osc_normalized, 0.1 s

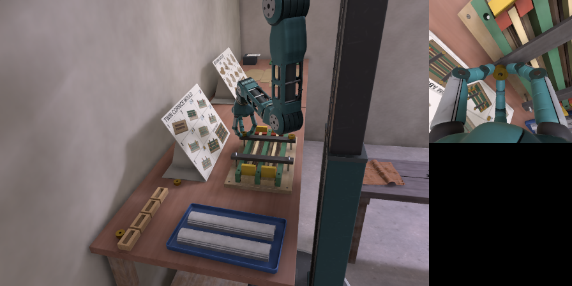R 264 -248 88, 0 0 -100, -45 89 0, 24, tips 0 -20 151, 18 10 151, -17 10 151. Base. Camera 10 947 701, 28 -84 -47, -96 -27 -8

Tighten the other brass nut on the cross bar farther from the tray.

[0.000, 0.000, 0.000, 0.001, 0.000, -0.192, 0.91, 0.000, 0.019, -0.014, -0.021, -0.014, -0.023, 0.021, -0.011, -0.023, 0.000, 0.000, 0.000]
